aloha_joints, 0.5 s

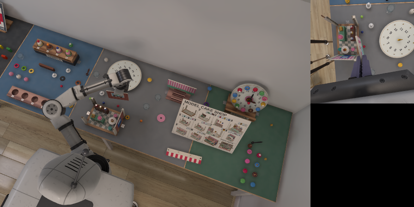R joints -63 107 81 109 -102 -104 30, 681 94 251, -5 23 -97, 98 22 0, 3. Torso joints 649. Base. Camera 185 -263 1643, 34 9 -94, 34 -94 3
[-1.093, 1.869, 1.414, 1.906, -1.783, -1.824, 0.528, 0.03, 0.649, 0.000, 0.000, 0.000]

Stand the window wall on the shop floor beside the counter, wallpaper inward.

[-1.255, 1.847, 1.352, 2.032, -1.719, -1.778, 0.943, 0.00, 0.650, 0.000, 0.000, 0.000]
